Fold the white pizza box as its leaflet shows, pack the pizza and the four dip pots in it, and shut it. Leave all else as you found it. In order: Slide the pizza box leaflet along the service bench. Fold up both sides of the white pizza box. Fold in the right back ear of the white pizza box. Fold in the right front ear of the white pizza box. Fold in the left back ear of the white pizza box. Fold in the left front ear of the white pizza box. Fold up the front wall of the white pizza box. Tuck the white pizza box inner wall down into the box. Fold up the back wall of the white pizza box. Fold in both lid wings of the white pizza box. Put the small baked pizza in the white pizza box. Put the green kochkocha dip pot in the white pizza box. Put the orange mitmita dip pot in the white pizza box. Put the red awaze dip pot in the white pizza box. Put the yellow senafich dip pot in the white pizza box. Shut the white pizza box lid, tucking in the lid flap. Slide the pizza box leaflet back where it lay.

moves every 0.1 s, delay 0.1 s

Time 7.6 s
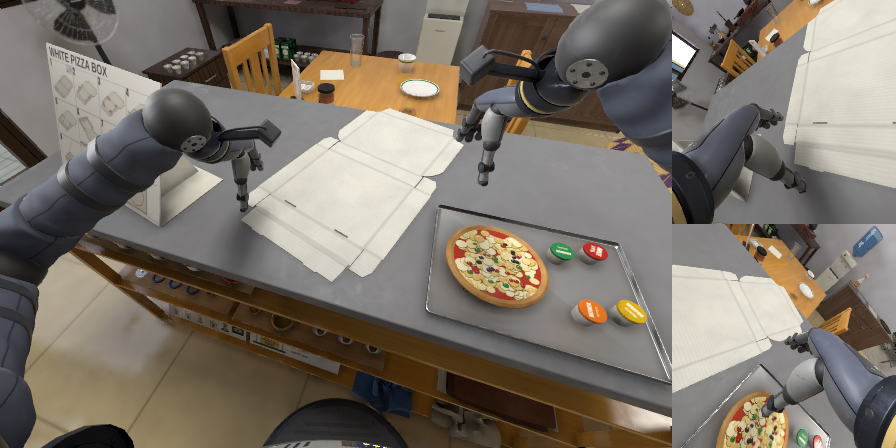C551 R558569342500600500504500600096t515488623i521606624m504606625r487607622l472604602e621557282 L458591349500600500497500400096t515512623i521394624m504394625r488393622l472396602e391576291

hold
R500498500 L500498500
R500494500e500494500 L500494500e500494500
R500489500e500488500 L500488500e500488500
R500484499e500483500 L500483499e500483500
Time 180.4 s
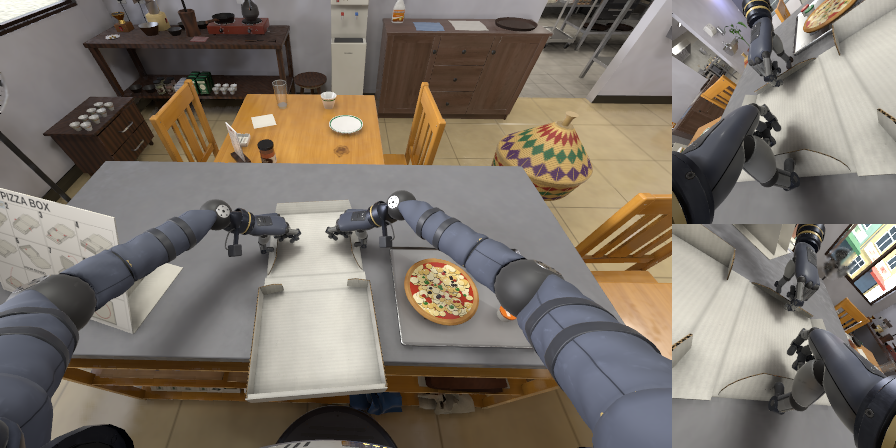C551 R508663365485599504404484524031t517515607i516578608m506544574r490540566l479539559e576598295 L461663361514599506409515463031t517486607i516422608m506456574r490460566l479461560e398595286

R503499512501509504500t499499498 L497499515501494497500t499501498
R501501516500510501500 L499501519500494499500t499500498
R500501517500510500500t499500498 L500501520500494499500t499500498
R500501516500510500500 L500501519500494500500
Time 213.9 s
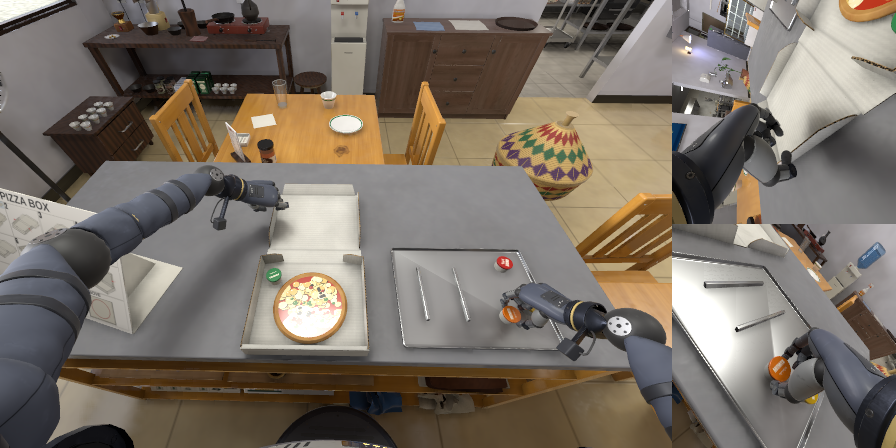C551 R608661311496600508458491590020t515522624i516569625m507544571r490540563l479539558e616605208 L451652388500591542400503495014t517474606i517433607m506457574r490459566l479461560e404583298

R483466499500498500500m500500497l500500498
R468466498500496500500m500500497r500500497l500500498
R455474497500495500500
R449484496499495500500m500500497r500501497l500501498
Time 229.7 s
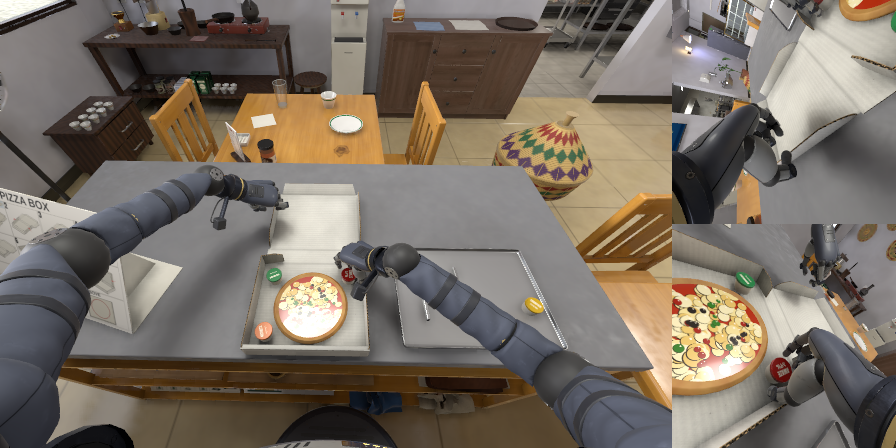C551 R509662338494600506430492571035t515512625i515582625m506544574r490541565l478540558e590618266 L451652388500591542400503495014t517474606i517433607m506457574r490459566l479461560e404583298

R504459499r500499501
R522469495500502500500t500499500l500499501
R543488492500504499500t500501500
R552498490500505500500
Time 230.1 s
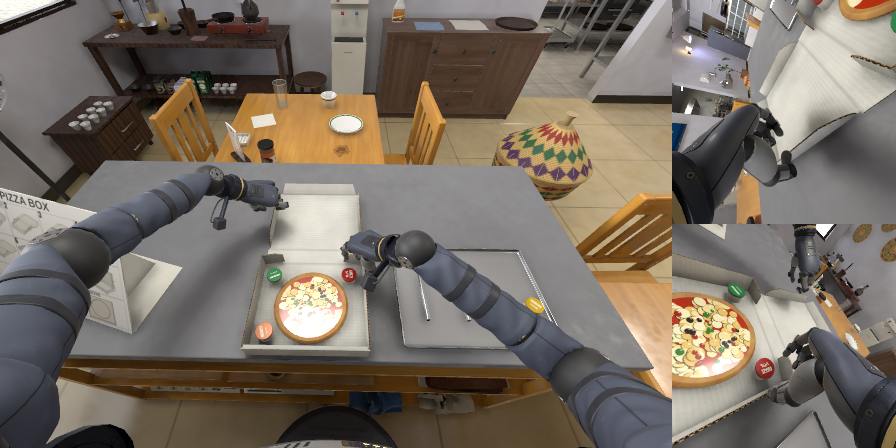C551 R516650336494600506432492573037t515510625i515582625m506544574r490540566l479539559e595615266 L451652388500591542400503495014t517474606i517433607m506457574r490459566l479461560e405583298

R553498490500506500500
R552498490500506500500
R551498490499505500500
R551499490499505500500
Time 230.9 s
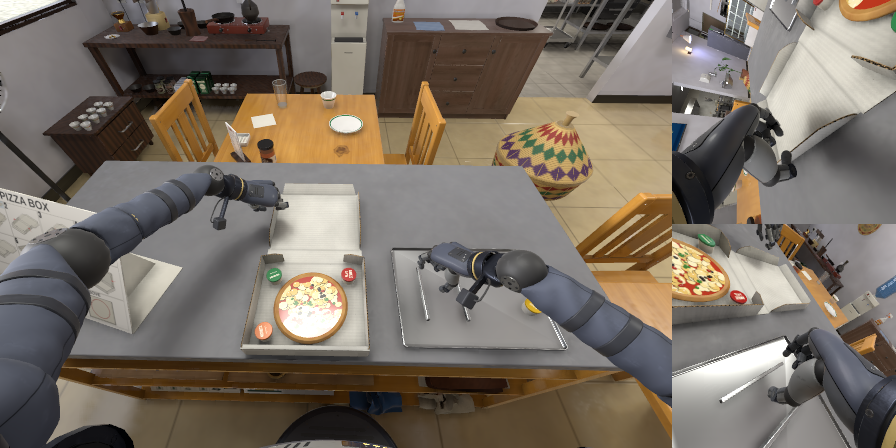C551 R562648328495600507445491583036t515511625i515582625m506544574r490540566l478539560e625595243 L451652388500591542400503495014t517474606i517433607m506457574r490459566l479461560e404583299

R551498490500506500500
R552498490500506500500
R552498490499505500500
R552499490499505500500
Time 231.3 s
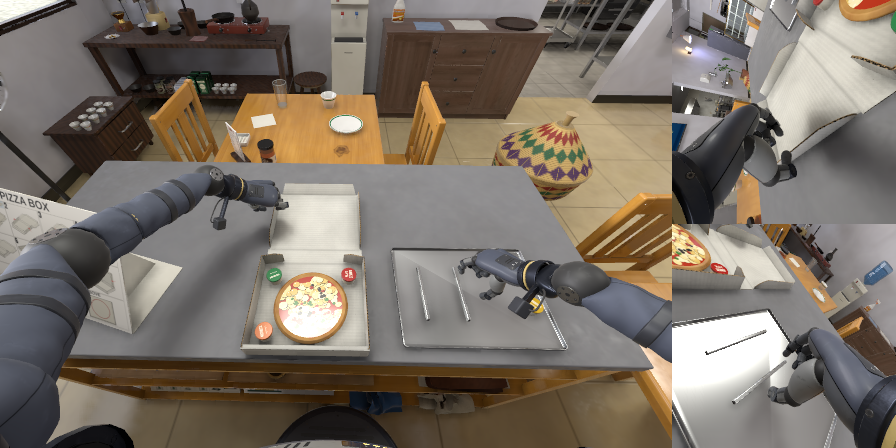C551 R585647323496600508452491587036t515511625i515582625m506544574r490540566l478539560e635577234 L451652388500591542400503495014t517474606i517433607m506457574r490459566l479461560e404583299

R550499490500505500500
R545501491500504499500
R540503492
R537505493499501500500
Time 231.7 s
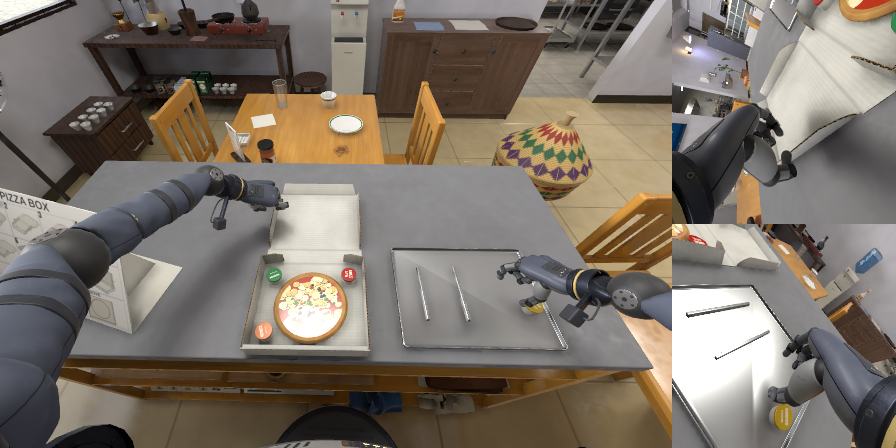C551 R606647319497600508458491590036t515511625i515582625m506544574r490540566l478539560e639559231 L451652388500591542400503495014t517474606i517433607m506457574r490459566l479461560e404583299

R536507493
R535508493
R528507495
R514503497501500500500
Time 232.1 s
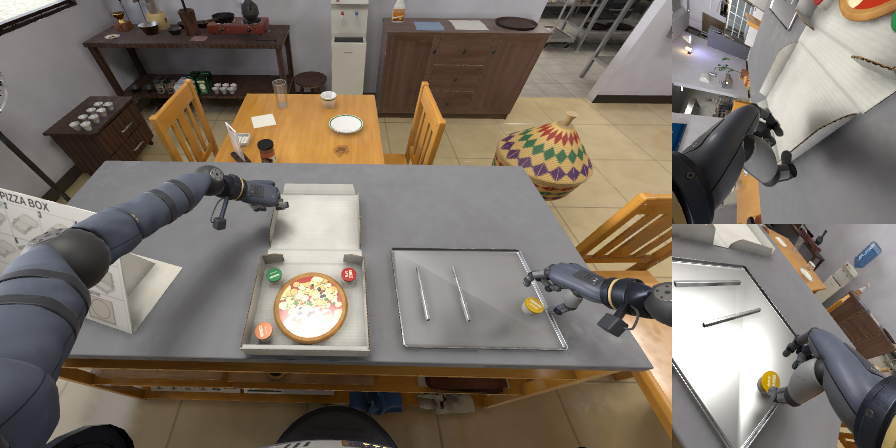C551 R622650316497600507458492591036t515511625i515582625m506544574r490540566l478539560e640554231 L451652388500591542400503495014t517474606i517433607m506457574r490459566l479461560e404583298

hold
hold
hold
hold
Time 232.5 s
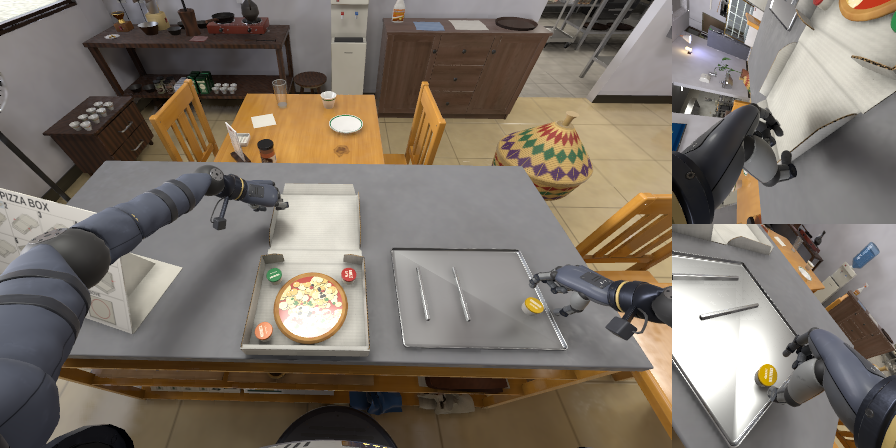C551 R624650316497600508458491591036t515511625i515582625m506544574r490540566l478539560e640554231 L451652388500591542400503495014t517474606i517433607m506457574r490459566l479461560e404583298

R499511500t500503500i500497500
R499521500t500504500i500495500
R499525500t500504500i500495500
R500523500t500504500i500495500
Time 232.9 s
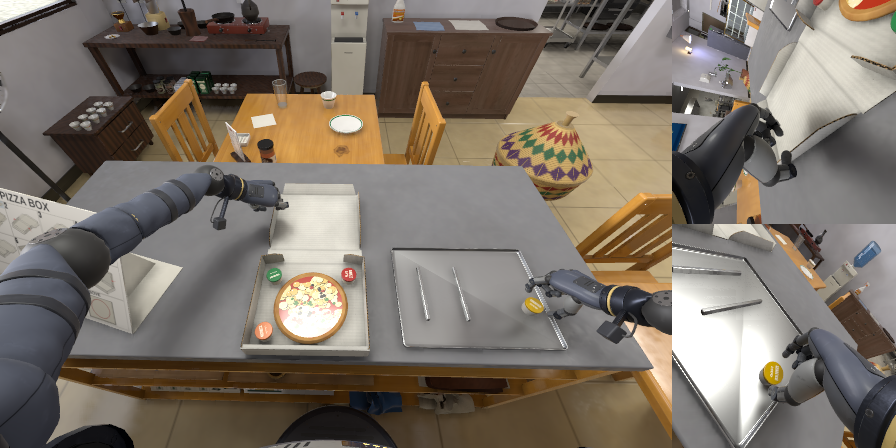C551 R624656316497600508458491590032t515514625i515578625m506544574r490540566l478539560e639559231 L451652388500591542400503495014t517474606i517433607m506457574r490459566l479461560e404583299

R499514499t500504500i500495500
R499504499t500504500i500495500
Rt500504500i500495500
Rt500505500i500495500
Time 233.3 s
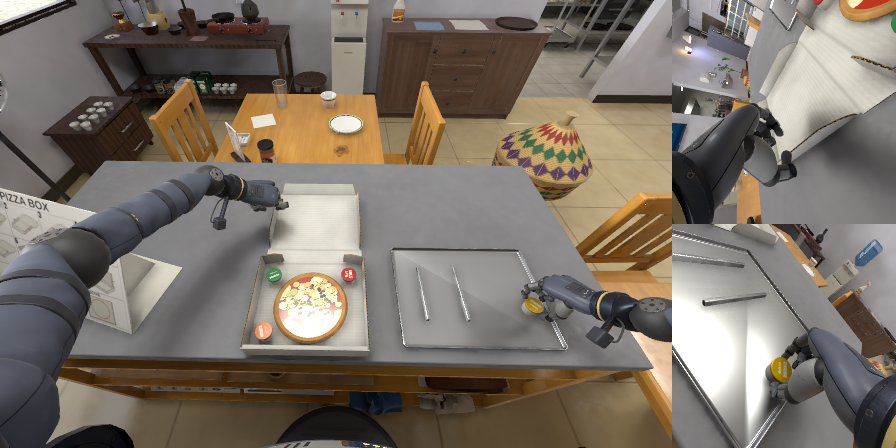C551 R624661316497600508458491590025t515518625i515573625m506543574r490540566l478539560e638565230 L451652388500591542400503495014t517474606i517433607m506457574r490459566l479461560e404583298

Rt500505500i500495500
Rt500503499i500497499
Rt501507498i501492498m500500498r500501498l500500498
R499497500t501512497i502487497m500500497r500500497l501500497
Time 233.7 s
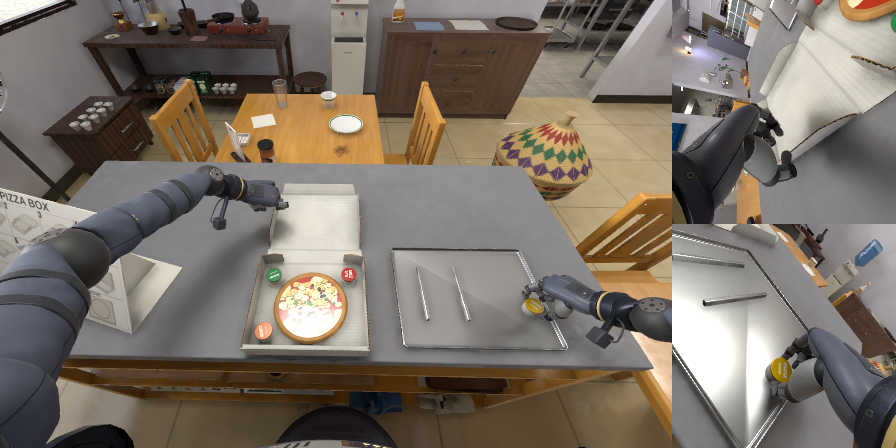C551 R624661316497600508458491590022t515520625i515571625m506543574r490540566l478539560e638565230 L451652388500591542400503495014t517474606i517433607m506457574r490459566l479461560e404583298

R494481499m500500497r500500497
R486465498500498500500t500513498i501488497m500500497r500500497l501501497
R473464496500496500500m500500497r500500497
R462472495500495500500t501513498m500500497r500500497l501500498
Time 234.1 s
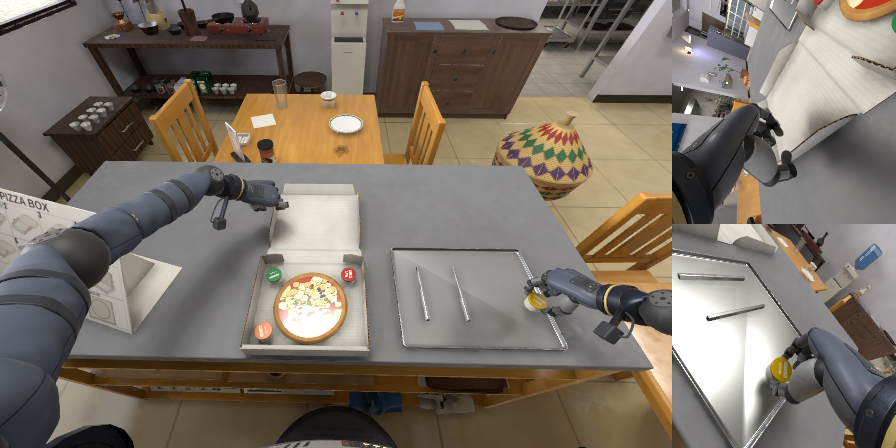C551 R619651315497600508457491590020t515521624i515569625m506544570r490540562l479540556e639557231 L451652388500591542400503495014t517474606i517433607m506457574r490459566l479461560e404583298

R461484495500495500500m500500497r500500497l500500498
R465494496499496501500
R467499496499497501500t501509498i502491498m500500497r500501497l500500498
R466500495500497501500t500505499i501495499m500500497l500501498
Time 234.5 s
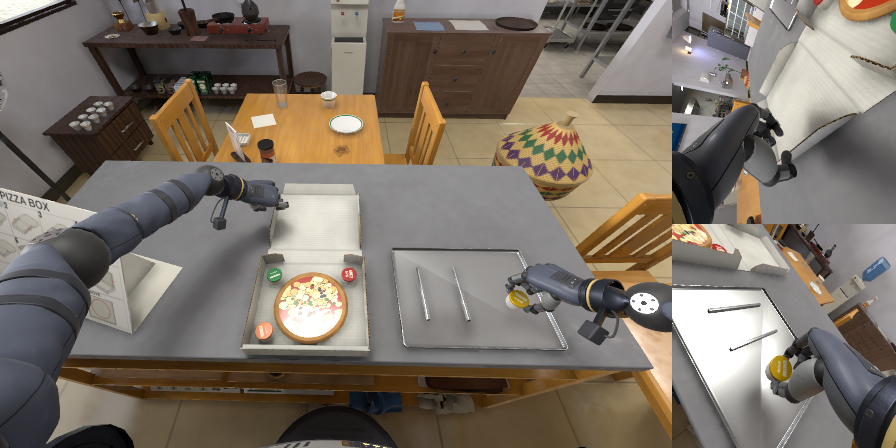C551 R603645313496600507450492586019t515522624i515569625m506544567r490540559l479540554e640549232 L451652388500591542400503495014t517474606i517433607m506457574r490459566l479461560e404583298

R463500495500497501500m500501498l500501499
R461499495500497500500m500501500r499502500
R456499495500497500500
R452500494500496500500
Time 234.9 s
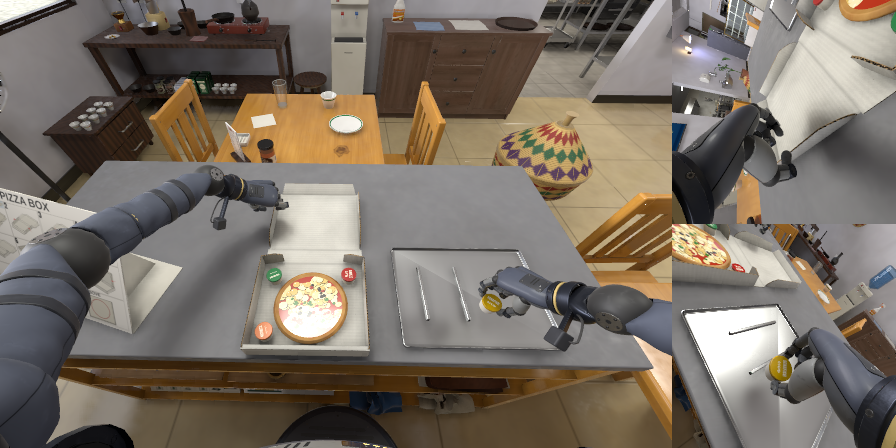C551 R586645311495600507446492584020t515522624i515569625m506544565r490542558l479541552e639557230 L451652388500591542400503495014t517474606i517433607m506457574r490459566l479461560e404583299

R450500494501496500500
R449500493501496500500
R449499493500495500500
R449499493500495500500
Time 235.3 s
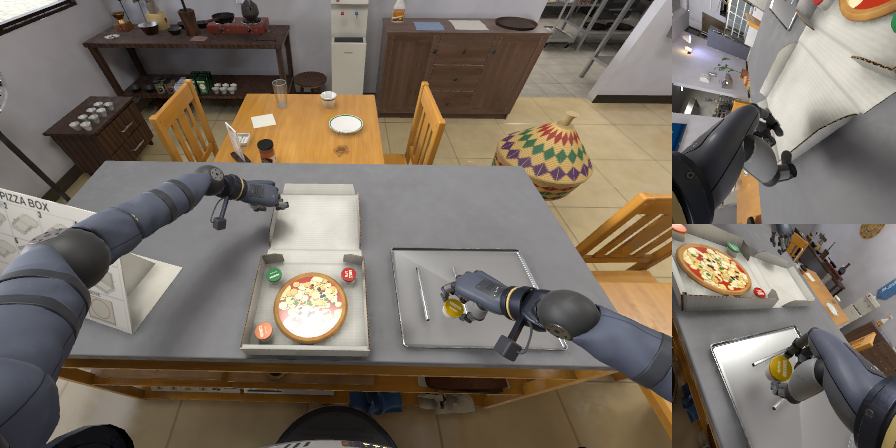C551 R564646308495600507441491580020t515522624i515569625m506545565r490542558l478541552e634580227 L451652388500591542400503495014t517474606i517433607m506457574r490459566l479461560e404583299

R448500493500496500500
R448501493500496500500
R449500493500495500500
R449500493500495500500
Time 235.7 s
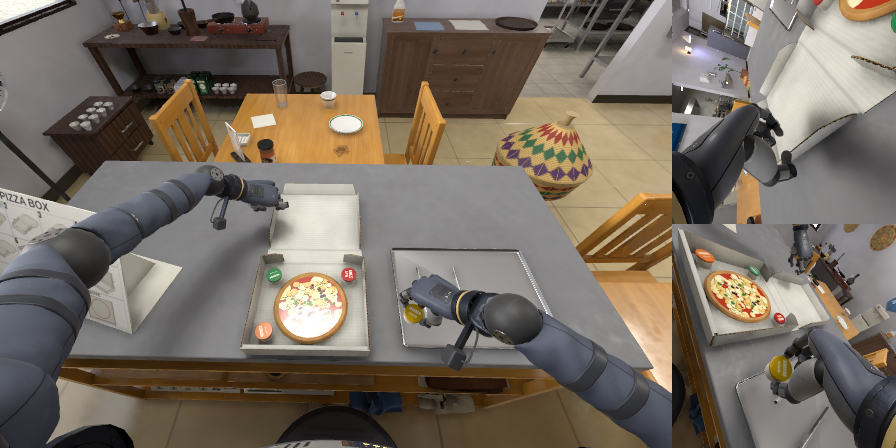C551 R541646305495600507436492576020t515522624i515569625m506545565r490542558l478541552e622602231 L451652388500591542400503495014t517474606i517433607m506457574r490459566l479461560e404583298

R449500493500496501500
R449501493500496501500
R450505493500497500500
R455508493500498500500
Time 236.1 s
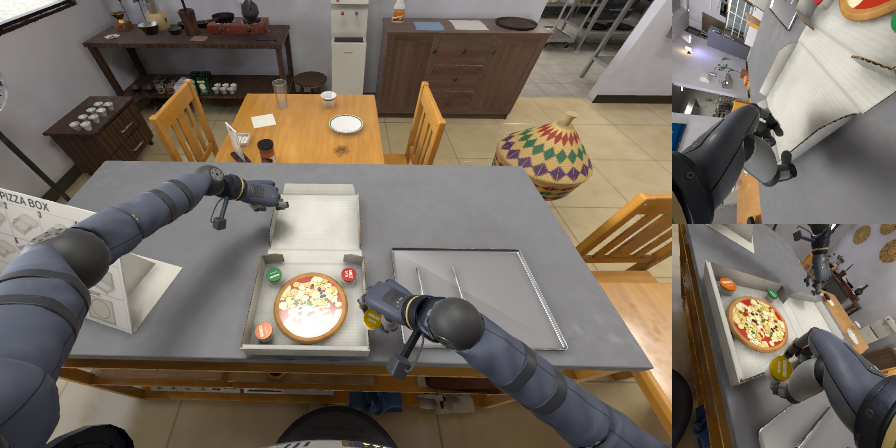C551 R518646302494600506431491572020t515522624i515569625m506545565r490542558l478541552e605618238 L451652388500591542400503495014t517474606i517433607m506457574r490459566l479461560e404583298

R474505496
R492501499m500500501r500500501l500500501
hold
hold
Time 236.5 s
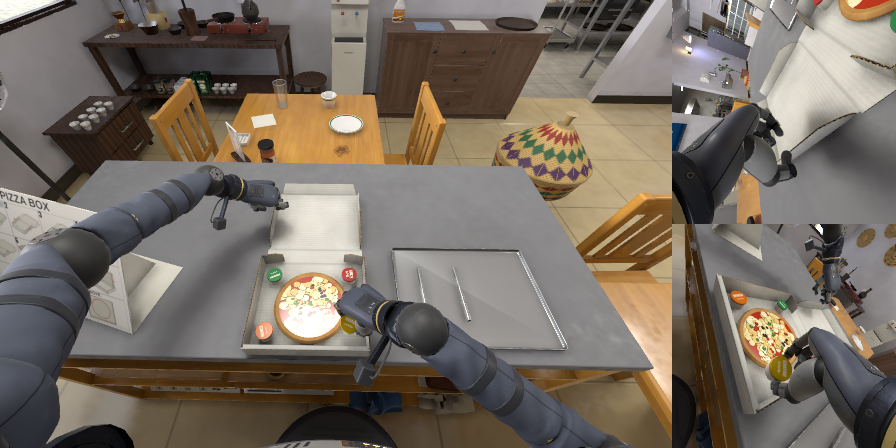C551 R509648300494600506430492571020t515522624i515569625m506545565r490542559l478541553e594624240 L451652388500591542400503495014t517474606i517433607m506457574r490459566l479461560e404583299

hold
R500502499
R501516499
R501530499
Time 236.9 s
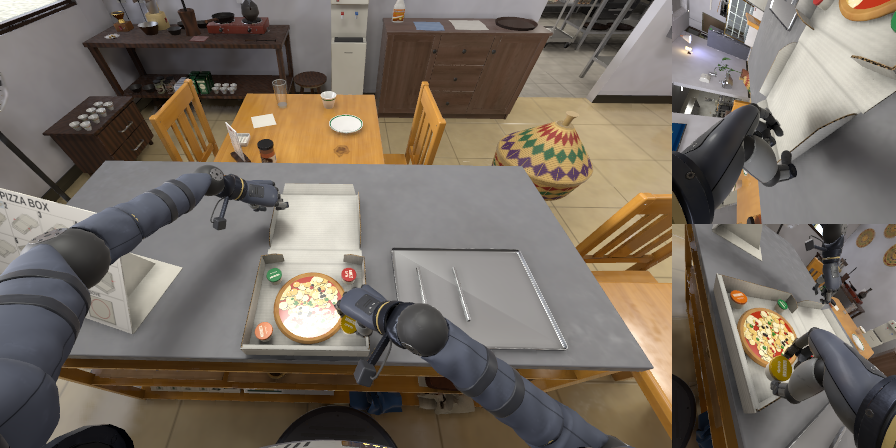C551 R509649300494600506430491571020t515522624i515569625m506545566r490542559l478541553e595624240 L451652388500591542400503495014t517474606i517433607m506457574r490459566l479461560e404583298

R501531499
R501524500t501506499i501494499
R501513500r500500499
R500504500
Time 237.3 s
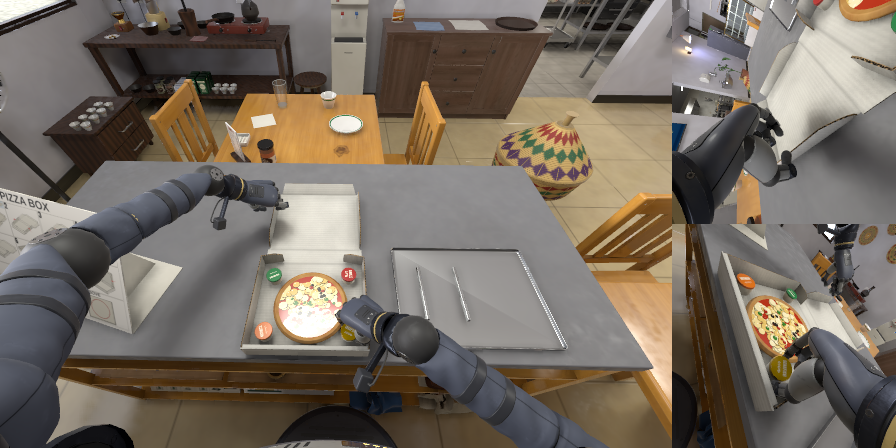C551 R509661300494600506430491571020t515522624i515569625m506545566r490542559l478541553e595624236 L451652388500591542400503495014t517474606i517433607m506457574r490459566l479461560e404583299

hold
hold
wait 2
Rt500503500i500497500 L500512499t501495500i501505500
Rt499500500i500499500 L500525499
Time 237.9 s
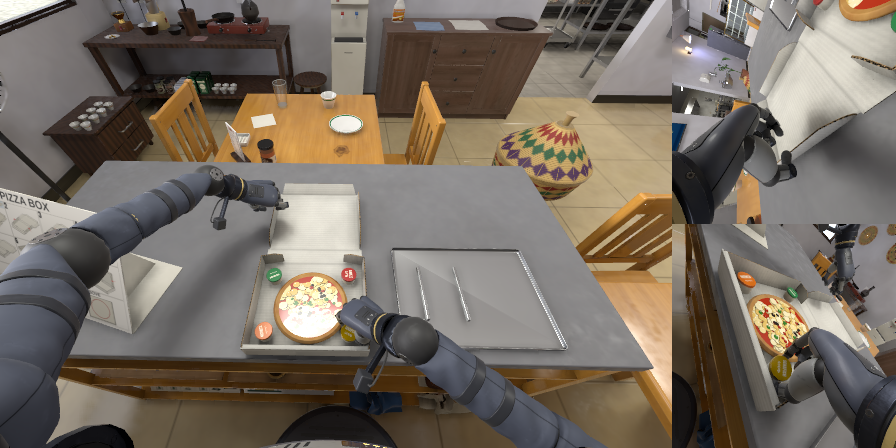C551 R509662300494600506430491571020t515522624i515569625m506545566r490542558l478541553e595624235 L451653388500591542400503495014t517474606i517433607m506457574r490459566l479461560e404583299

Rt500498500i500501500 L500530499
Rt500497500i500503500 L499527500t500498500i500505500
Rt500496500i500504500 L500516500t500499500
R500498500t500493500i500509500m500499502r500500502l500500501 L500505499t500498500i500505500
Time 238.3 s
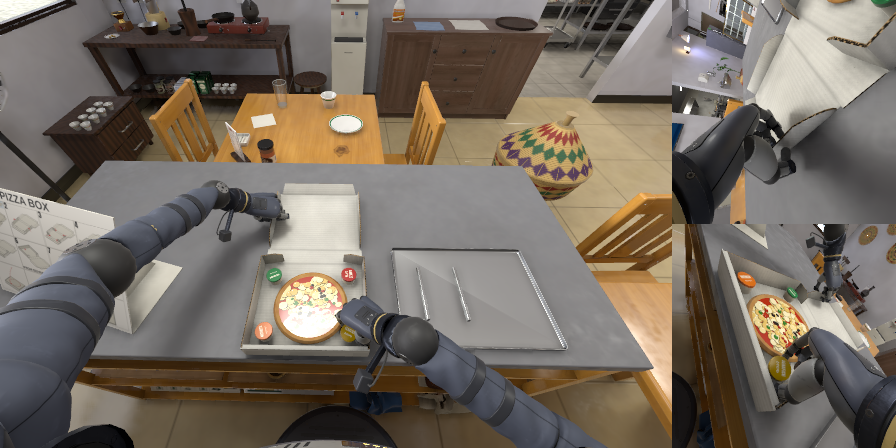C551 R509662300494600506430491571024t515519624i515571625m506545566r490542558l478541553e595624235 L451665388501591542400503495006t518469607i518439608m506457573r490459566l479461560e410590298

R500487500t500493500i500509500m500499505l501498503 L499500500501500500500t500497500i501505500
R500475500i500508500m500500506r500497504 Lt500496500i501505500
R500469500t500497500m500500505r500498504l500500502 L500500500t500496500i501505500
R502471501499501500500m500500504r500499504l500500502 Lt500497500i500505500
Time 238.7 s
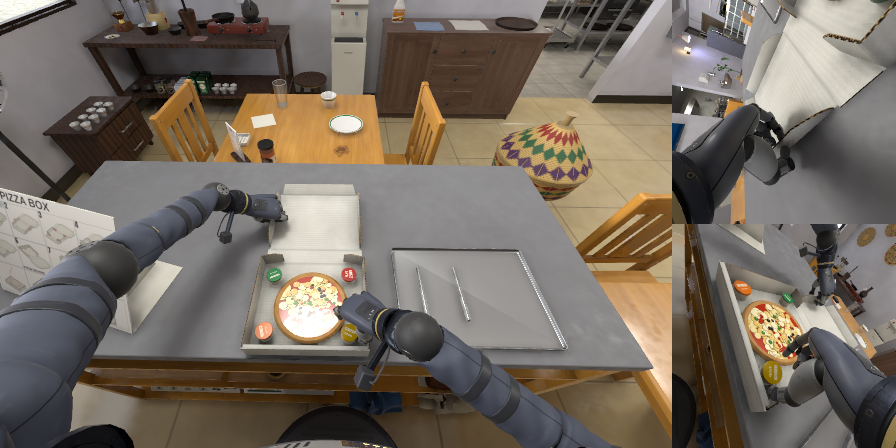C551 R509654300494600506430491571035t515512624i515581625m506544571r490541562l479539556e595624237 L451665388500590543400503495000t518465607i519445608m506457574r490459566l479461560e411591298

R510480510496504505500r500500502 Lt500501499i500500499
R520490519493507509500r500500502l501499503 Lt500499498i500501498m500500499r500500499l500500499
R525494523491509511500r500500502l501500502 Lt501496497i501503497m500500497r500500497l500500497
R525494524491509512500 Lt501493496i501505497l501500497
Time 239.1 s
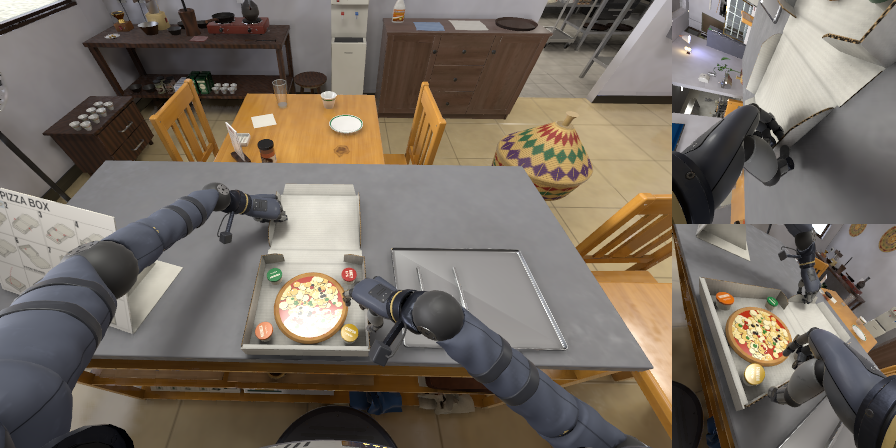C551 R515647305485599500437491577037t515511624i515582625m506544574r490540565l479539558e598622240 L451665388500590543400503495000t518465606i519447606m506456574r490459566l479461559e411591298

R525494523491509512500 Lt501494497m500500497r500500497
R524494523491510512500 Lt501493497i501505498m500500497r499500497l501499497
R524495523491510512500 Lm500500497
R525495522491509512500 Li501506498m500500497r500500497
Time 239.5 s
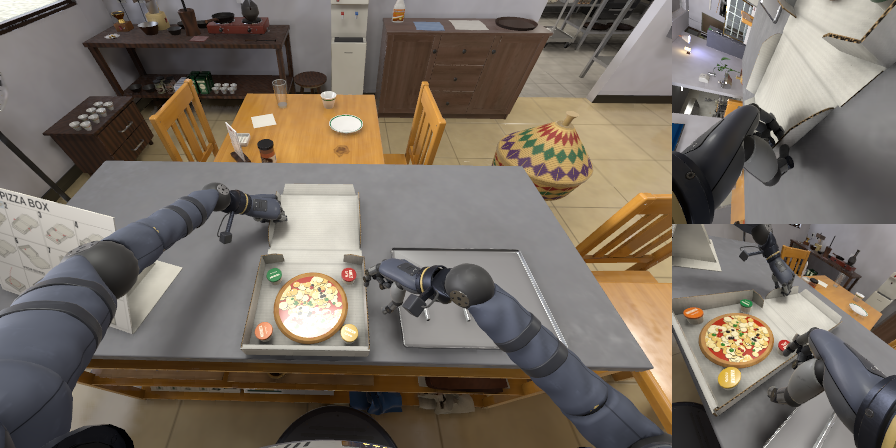C551 R525644315466594489451492587037t515511624i515582625m506544574r490540566l479539559e605617241 L451665388501590543400503495000t518464605i520448606m506456570r490460562l479460555e411591298

R525495522491509512500 Lt500493497m500500497r500499497l500500498
R524495523491509511500 Li500506497m500500497l500500498
R523495522491509511500 Lm500500497r500499497l500500498
R522496521492509511500
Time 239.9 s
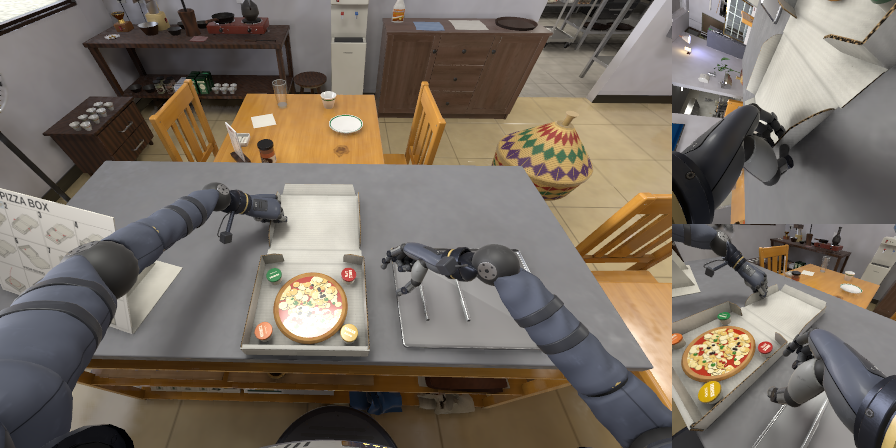C551 R535641325448584483464497593037t515511624i515582625m506544574r490540566l479539559e609614243 L451665388501590543400503495000t517463606i520449607m506456566r490459558l479460553e411591298

R514498513495506507500 Li501507496m500499497r500499498l500499499
hold
hold
Lr499499499l500499499
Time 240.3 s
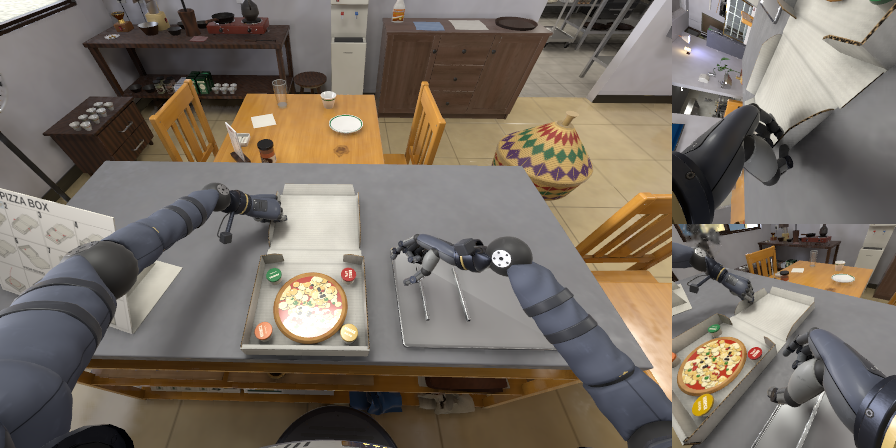C551 R539640330440578482471500596037t515511624i515582625m506544574r490540566l479539559e609613244 L451665387500590543400503495000t517463606i519449607m506455563r490458556l478459552e411591298

hold
hold
R497511521498498506500t500492500i500509500 L500491498501500500500
R495522542496497512500t500483500i500517500 L499482495502500500500
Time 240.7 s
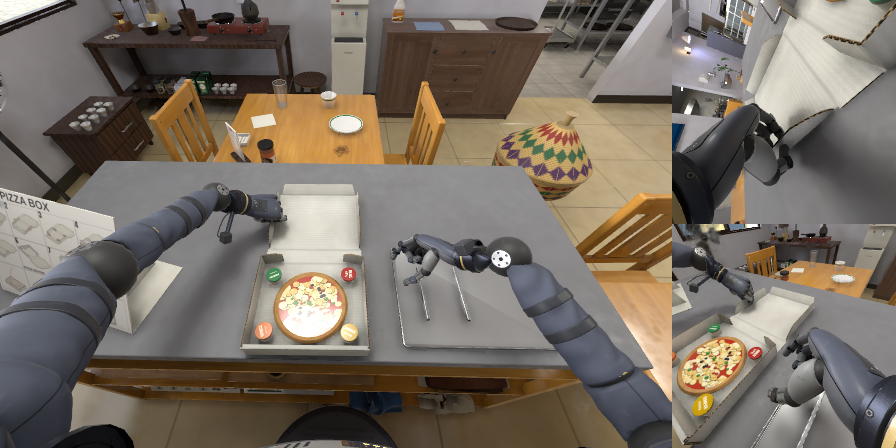C551 R539641331439577481470500596037t515511624i515582625m506544574r490540566l479539559e610613244 L451664388500590543400503495000t517463606i519449607m506455563r490457556l478458551e411591298

R493525549495497514500t500480499i500522498 L499480494503500500500e475485492
R493524547495497514500t500484498 L499480493503500500500e478486493
R494521540496497512500 L500482492502500500500
R495517533497498509500 L500486492502500500500
